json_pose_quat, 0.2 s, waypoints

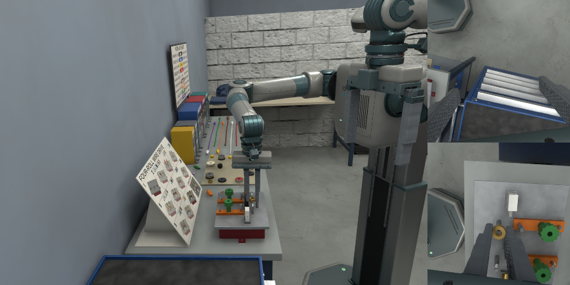R 597 77 139, 0 0 -100, 89 -46 0, 20. L 510 492 448, 0 0 -100, 0 100 0, 128. Base. Camera 994 969 684, -27 -91 -33, -95 30 -5
{"right": {"position": [0.597, 0.077, 0.139], "rotation": [0.000, 0.854, 0.521, -0.001], "gripper": 0.020}, "left": {"position": [0.510, 0.492, 0.448], "rotation": [0.001, 0.000, -1.000, 0.001], "gripper": 0.128}, "base": [0.000, 0.000, 0.000]}

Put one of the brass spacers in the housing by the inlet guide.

{"right": {"position": [0.596, 0.076, 0.137], "gripper": 0.000}, "left": {"position": [0.510, 0.491, 0.449], "rotation": [0.000, 0.000, -1.000, 0.001]}}
